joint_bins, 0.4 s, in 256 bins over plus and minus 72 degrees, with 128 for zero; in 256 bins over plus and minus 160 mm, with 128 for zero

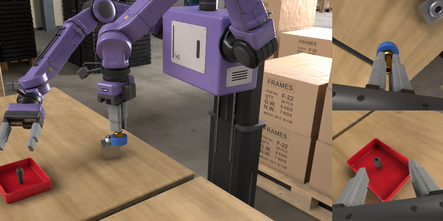R joints 109 -5 19 61 79 -31 76, 704 36 85, 46 70 -55, 84 -54 1, 70. L joints 154 5 10 108 2 -55 152, 480 204 154, 0 0 -100, -85 -52 0, 12. Torso joints 756. Base. Camera 823 985 520, -49 -79 -36, -85 53 0

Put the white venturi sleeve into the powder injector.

138 151 127 153 137 132 104 191 128 128 128 128 128 128 128 0 129 128 128 128
